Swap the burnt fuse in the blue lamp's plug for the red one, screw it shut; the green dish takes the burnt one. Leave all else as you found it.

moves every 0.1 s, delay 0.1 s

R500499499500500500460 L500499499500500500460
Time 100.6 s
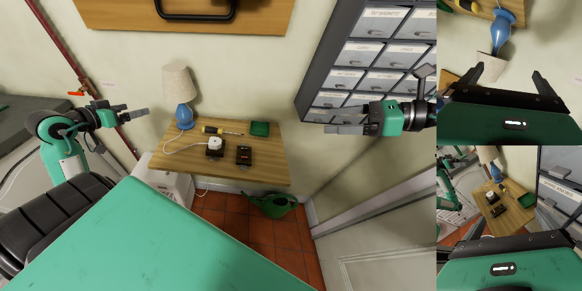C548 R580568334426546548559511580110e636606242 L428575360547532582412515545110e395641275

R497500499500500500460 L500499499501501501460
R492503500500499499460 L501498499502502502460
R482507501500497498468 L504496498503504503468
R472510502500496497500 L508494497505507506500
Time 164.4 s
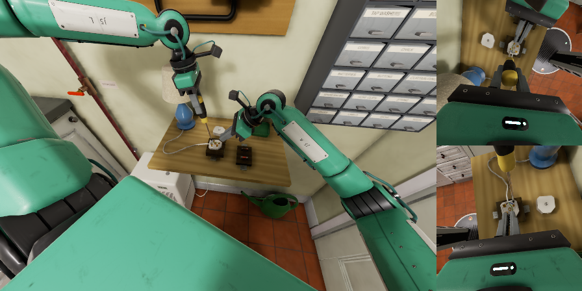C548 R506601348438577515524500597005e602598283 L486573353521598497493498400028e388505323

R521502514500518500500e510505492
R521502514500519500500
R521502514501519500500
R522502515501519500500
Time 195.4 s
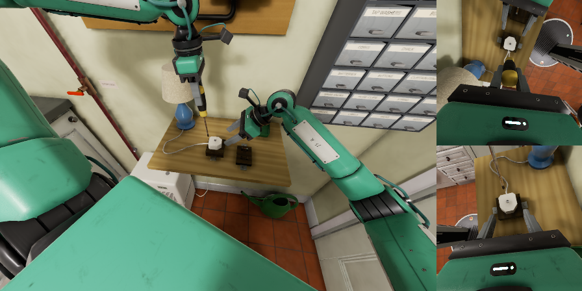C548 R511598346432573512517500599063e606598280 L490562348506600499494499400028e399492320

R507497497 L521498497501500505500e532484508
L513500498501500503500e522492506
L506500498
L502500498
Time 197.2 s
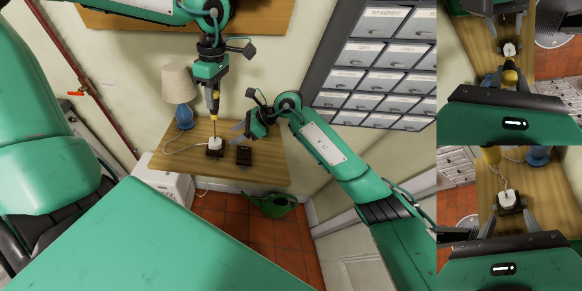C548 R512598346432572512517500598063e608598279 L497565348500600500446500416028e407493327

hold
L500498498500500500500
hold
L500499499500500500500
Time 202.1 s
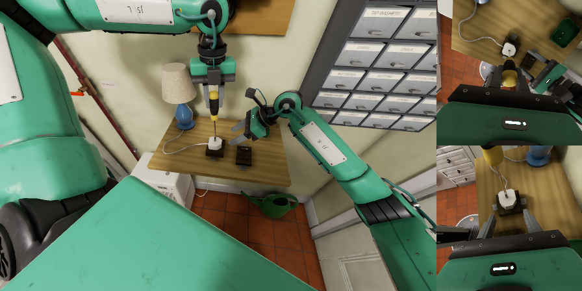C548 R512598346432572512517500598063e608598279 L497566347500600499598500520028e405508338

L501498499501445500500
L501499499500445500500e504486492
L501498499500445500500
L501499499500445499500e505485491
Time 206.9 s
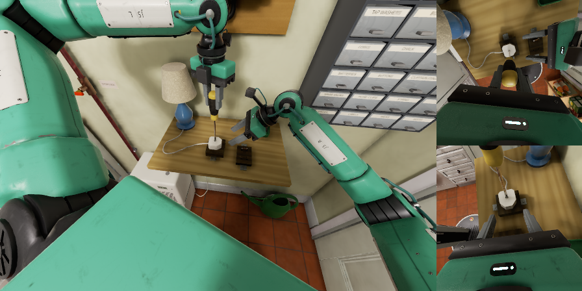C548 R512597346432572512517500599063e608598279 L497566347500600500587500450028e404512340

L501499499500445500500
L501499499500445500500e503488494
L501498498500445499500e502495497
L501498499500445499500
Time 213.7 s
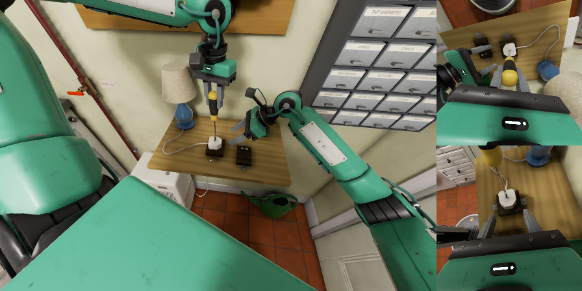C548 R512597346432572512517500598063e608598279 L497566348500600500405500531028e408492327

L500499498500444500500e501501502
L500499498500445500500e500502503
L499498499500448500500e501500501
L499499499500468500500
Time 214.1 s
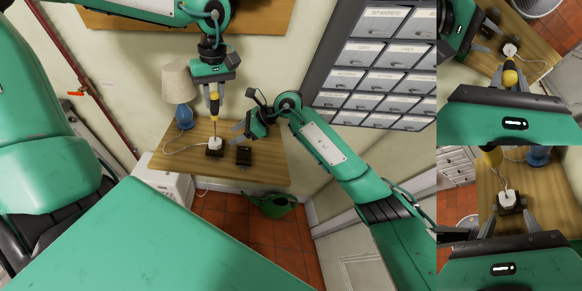C548 R512597346432572512517500598063e608598279 L497566348500600500412500452028e408493327

L500499498500488500500
hold
hold
L501502499500497500500
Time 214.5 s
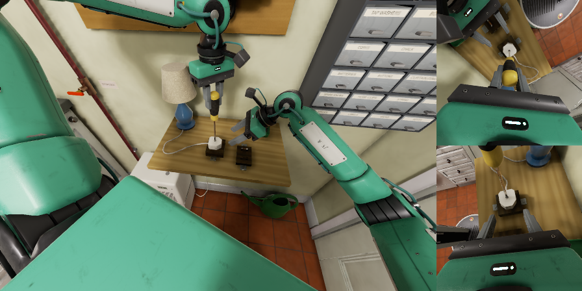C548 R512597346432572512517500598063e608598279 L497566348500600500418500443028e408492327

L501506498500498500500
L501504498500519500500
L501502499501543500500e496517514
L501502499500554500500
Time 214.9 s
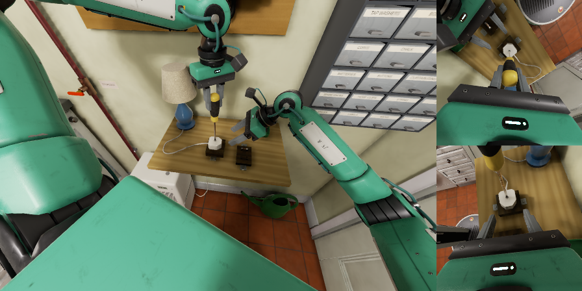C548 R512597346432572512517500598063e608598279 L497567348500600500409500459028e408493328

L501502499500556500500e496521516
L501502499500556500500
L501502498500556500500
L501502498500556500500e498518513
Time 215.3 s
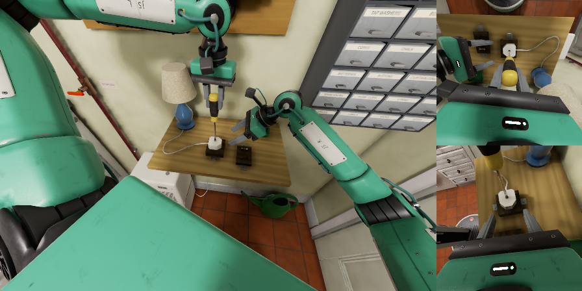C548 R512597346432572512517500598063e608598279 L497567348500600500413500549028e406502334

L501502498500556500500
L500502498500556500500
L500502498500557500500e499516510
L500502498500557500500
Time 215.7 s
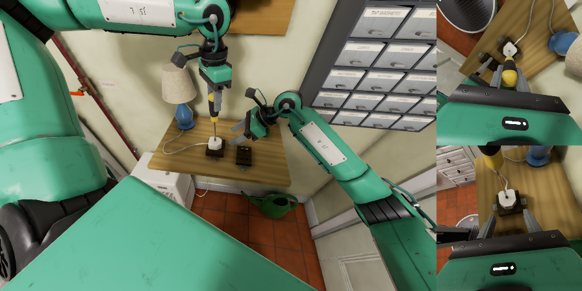C548 R512597346432572512517500598063e608598279 L498567348500600500468500595028e406506337

L500502498500556500500e500516510
L500502498500556500500
L500502498500556500500e500514508
L500502498500557500500
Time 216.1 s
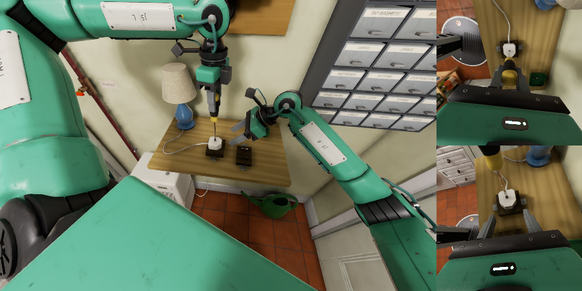C548 R512598346432572512517500598063e608598279 L498567348500600500557500582028e405513342

L499502498500557500500
L499502498500556500500e500504502
L499502498500556500500
L500502499500556500500e501500500
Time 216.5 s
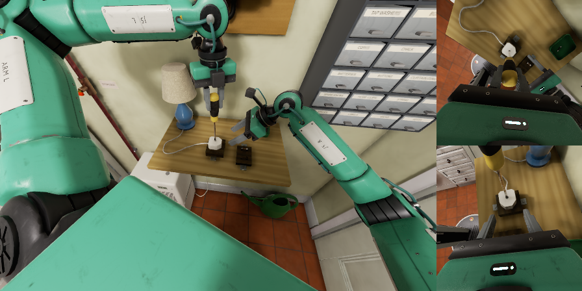C548 R513597346432572512517500598063e608598279 L497567347500600500599500512028e405516343

L500502499500557500500
L500502499500556500500
L500502499500552500500e500499500
L500498499500530500500
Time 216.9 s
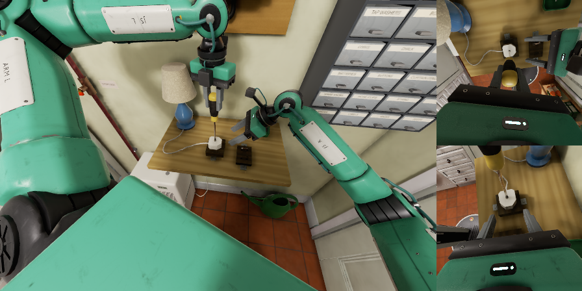C548 R513597346432572512517500598063e608598279 L497567348500600500577500436028e404515342

L501495498500503500500
L501494498500476500500
L501496498500455500500
L501497498500447500500e502489495
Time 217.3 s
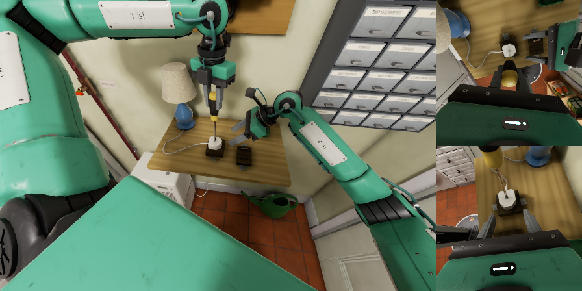C548 R512597346432572512517500598063e608598279 L497566347500600500587500451028e404513341

L501498499500445500500
L501499499500444499500
L501499498500445499500e502490494
L501498498500445500500e503495498
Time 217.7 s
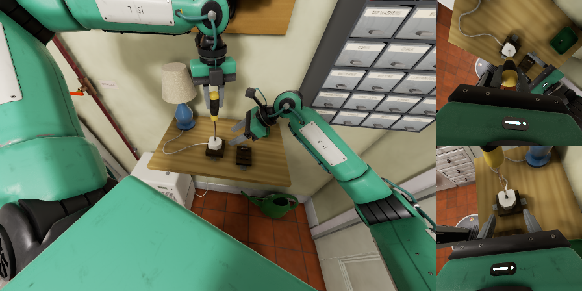C548 R512597346432572512517500598063e608598279 L497566347500600500591500541028e405506337

L501498499500445500500
L501499500500444500500e504487493
L501499499500444500500
L501498499500445500500e505485491
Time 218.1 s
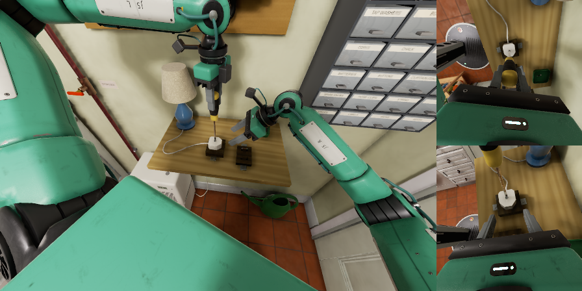C548 R512597346432572512517500599063e608598279 L498566348500600500530500595028e406501334

L500498499500445500500
L500499500501444500500e506484490
L500498499501445500500
L500498499500445500500e505489493
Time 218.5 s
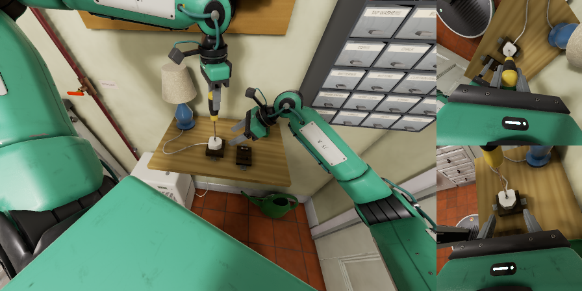C548 R512597346432572512517500599063e608598279 L497566348500600500459500591028e407496330

L500498499500445499500e504495497
L500499499500445500500e502500501
L499499499500445500500e502499500
L499499499500445500500e501501502
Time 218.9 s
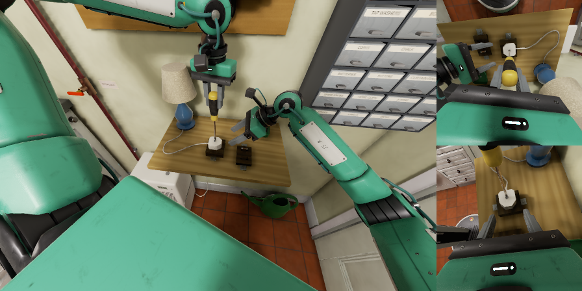C548 R512597346432572512517500598063e608598279 L497566348500600500402500521028e408492327

L500498498500444500500e501500501
L500499498500445499500e501502502
L500499498500449499500e502497498
L500499498499467500500
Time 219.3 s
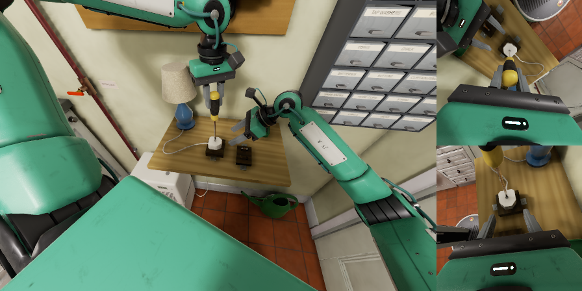C548 R512597346432572512517500598063e608598279 L497566348500600500418500443028e408492327

hold
L500498499500498500500
hold
L500499499
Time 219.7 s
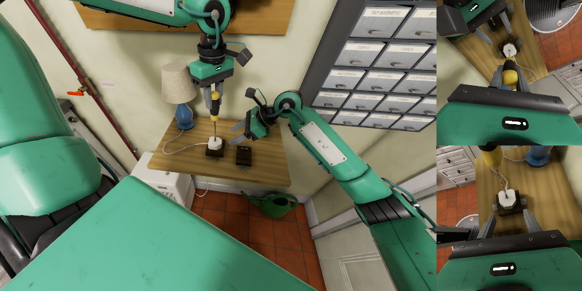C548 R512597346432572512517500598063e608598279 L497566348500600500424500435028e408491326

L501503498500497500500e501505506
L501506498500498500500e499511511
L500504499501518500500e496518515
L501501499500539500500e496520516
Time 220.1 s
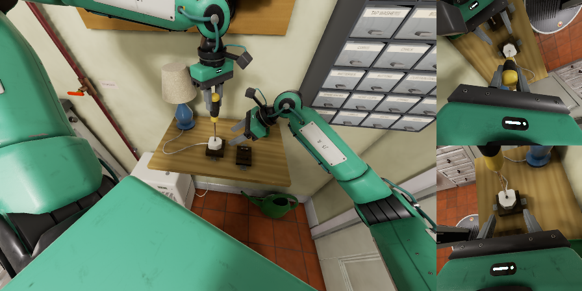C548 R512597346432572512517500598063e608598279 L497568348500600500423500436028e408493328

L501502499500549500500
L501502499500552500500e498517513
L501502498500552500500
L501502498500552500500e499517512
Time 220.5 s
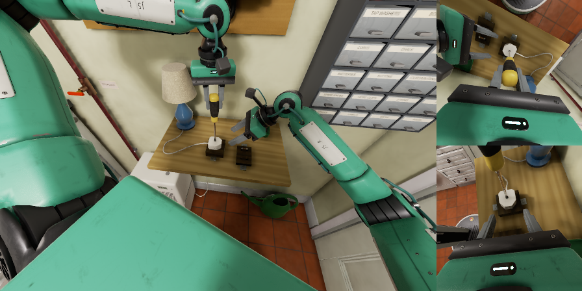C548 R512598346432572512517500598063e608598279 L497567348500600500401500512028e406502335

L501502498500552500500
L501502498500552500500
L501502498500552500500
L500502498500552500500
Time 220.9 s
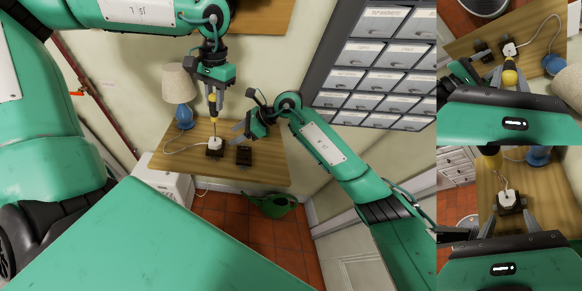C548 R512597346432572512517500598063e608598279 L498567348500600500438500578028e406507338

L500502498500552500500
L500502498500552500500e501514509
L500502498500552500500
L500502498500552500500
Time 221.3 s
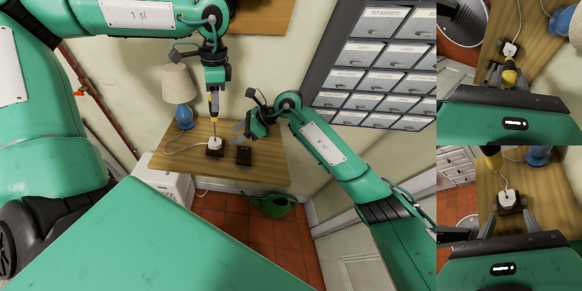C548 R512597346432572512517500598063e608598279 L497567348500600500510500599028e405511340

L500502498500552500500e501513508
L500502498500552500500
L500502498500552500500
L500502498500552500500
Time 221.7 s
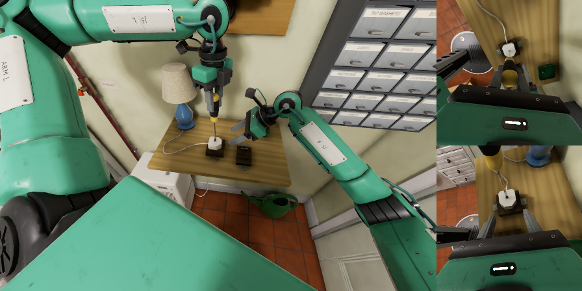C548 R512598346432572512517500598063e608598279 L497568347500600500576500564028e405515342

L500502498500553500500e501498499
L500502498500553500500
L500502498500552500500
L500502499500552500500e501501501
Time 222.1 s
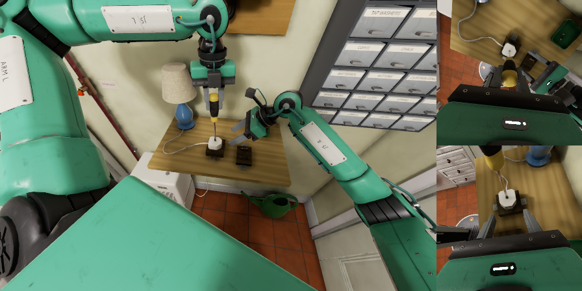C548 R513597346432572512517500598063e608598279 L497567347500600500600500492028e404515343

L500502499500552500500
L500502499500552500500
L500502499500552500500e501501501
L500501499500548500500
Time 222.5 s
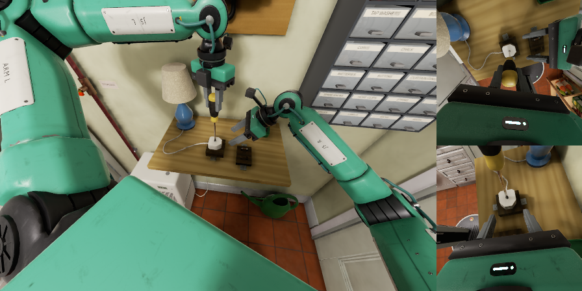C548 R513598346432572512517500598063e608598279 L497568348500600500566500425028e404516342

L500498499500528500500
L501494498500507500500
L501494498
hold
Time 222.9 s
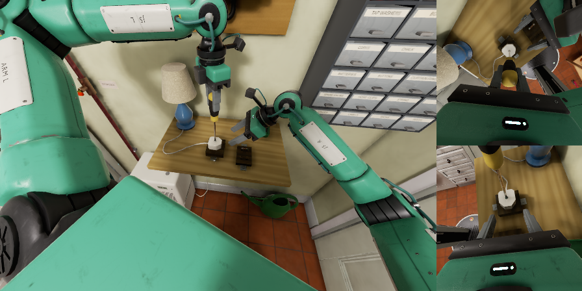C548 R512598346432572512517500598063e608598279 L497566347500600500547500412028e404515342

hold
hold
L501498499500476500500
L501498498500453500500e502491496
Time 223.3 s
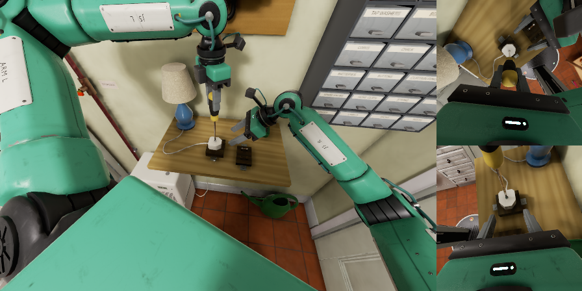C548 R513598346432572512517500598063e608598279 L497566347500600500559500419028e404514341

L501498497500445500500
L501499498500446500500
L501498499500445499500e502489494
L501498498500445499500
